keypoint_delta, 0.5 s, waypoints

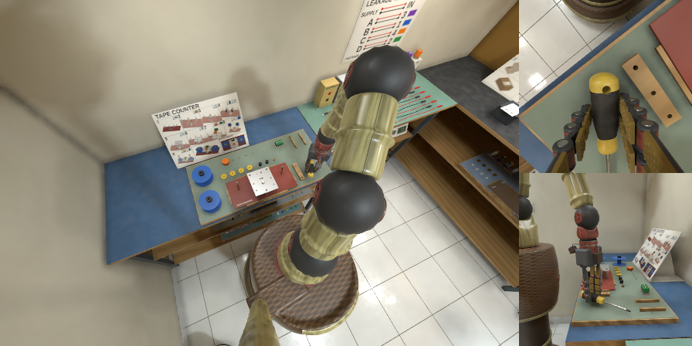R 270 874 517, -1 100 3, -98 -1 22, 32. Camera 1728, 0 87 49, 100 0 0

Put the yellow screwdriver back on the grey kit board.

R500511498470500509532501495
